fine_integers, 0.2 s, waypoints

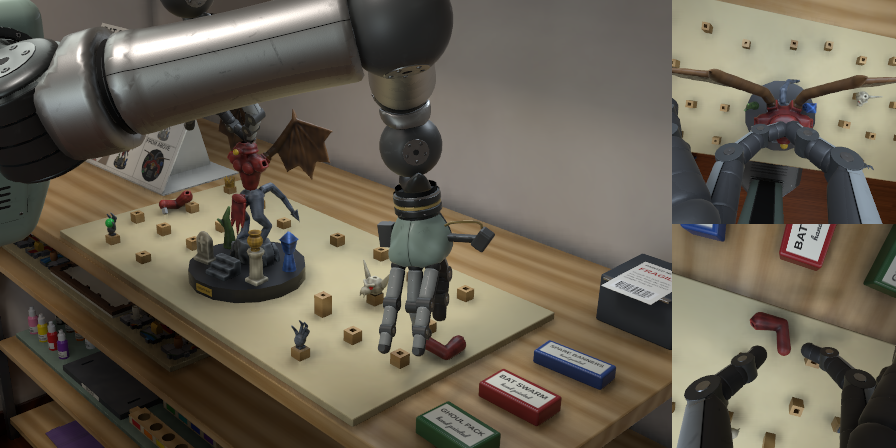R 521 -347 68, 6 -15 -99, -93 -38 0, 34, tips 0 -26 145, 23 103 129, 0 25 147, -23 101 131. L 490 10 246, 37 2 -93, 10 -99 2, 0, tips 0 9 144, 23 -98 133, 0 -3 144, -23 -99 132. Base. Camera -264 -1044 638, 61 69 -39, 75 -66 0
52128,-34744,6823,25260,-17009,2044,3380,0,-2648,14477,2303,10253,12891,0,2502,14693,-2303,10069,13094,49012,988,24586,-30768,-1623,-6004,0,0,889,14386,2303,-9829,13270,0,-334,14421,-2303,-9854,13240,0,0,0

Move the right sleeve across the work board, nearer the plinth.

52195,-34730,6861,25253,-17004,2048,3388,0,-2640,14468,2303,10228,12912,0,2489,14699,-2303,10337,12833,48710,1263,23074,-30687,-1488,-5675,0,0,-455,13800,2303,-9229,13770,0,1627,13468,-2303,-9254,13740,-7,1,1
